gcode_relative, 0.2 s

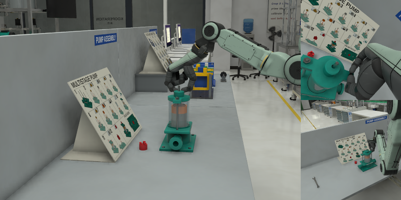R 584 -216 183, 0 0 -100, 97 -25 0, 0, tips 21 42 129, 24 68 132, 8 53 77, -13 51 69. Base. Camera 437 1217 448, 18 -96 -20, -98 -18 -1

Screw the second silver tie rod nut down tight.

G91 G1 X0.0 Y0.0 Z0.0 A0.0 B0.0 C-4.6 S0.2
M100 (thumb) -0.1 1.0 -1.0
M100 (index) -0.2 -0.9 -1.0
M100 (middle) 0.0 0.5 -1.2
